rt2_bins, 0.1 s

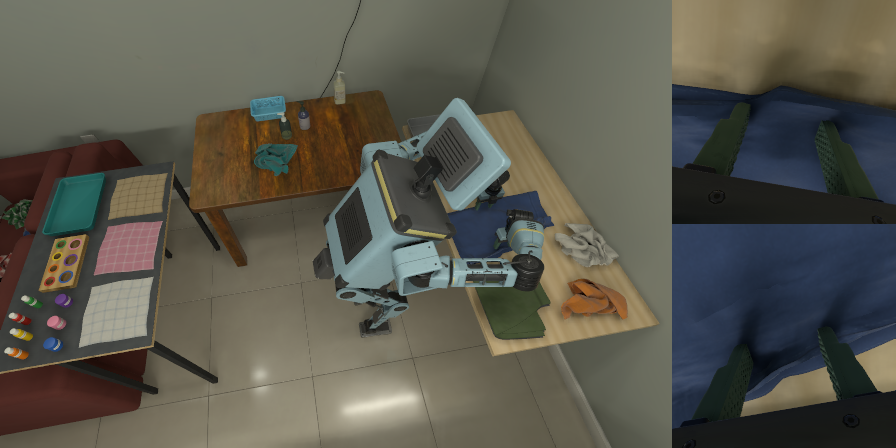R 546 -85 817, 1 0 -100, 100 -2 1, 55. L 548 133 817, 1 0 -100, 100 -1 1, 55. Base. Camera -279 -735 2207, 7 55 -83, 98 -18 -4

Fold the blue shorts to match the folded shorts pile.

0 128 128 128 128 128 128 127 128 128 128 128 128 128 128 128 128 128
